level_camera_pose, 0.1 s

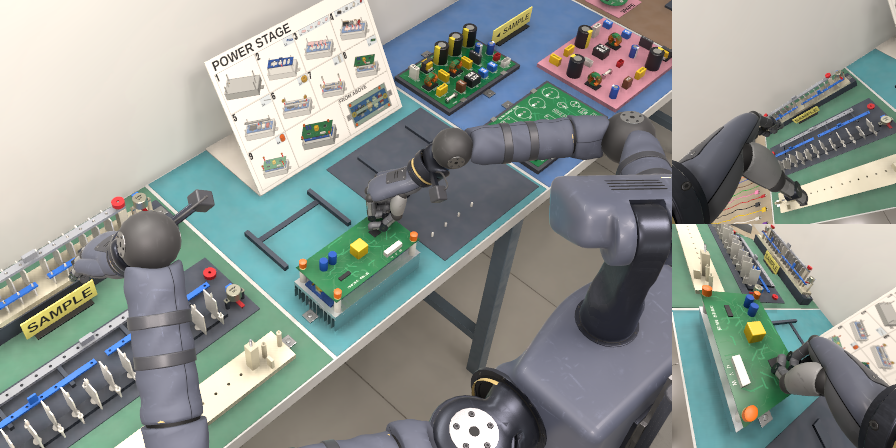R 98 1256 1095, -7 99 -11, -99 -5 12, 0, tips 35 65 102, 21 42 64, 6 39 61, -10 37 59, -22 37 55. L -284 978 737, 0 100 0, 77 0 -64, 96, tips 15 12 123, 21 -106 124, 4 -106 125, -13 -107 122, -28 -104 102. Base. Camera 1333, 1 75 66, 100 -1 0
R524814524493599489401495512000t500500500i500500500m500500500r500500500l500500500 L429744434500600500577500436096t500500500i500500500m500500500r500500500l500500500 B500500500

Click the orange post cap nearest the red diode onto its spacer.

R526819523498599486401500512000m500502504 L428745435500600500577500436096
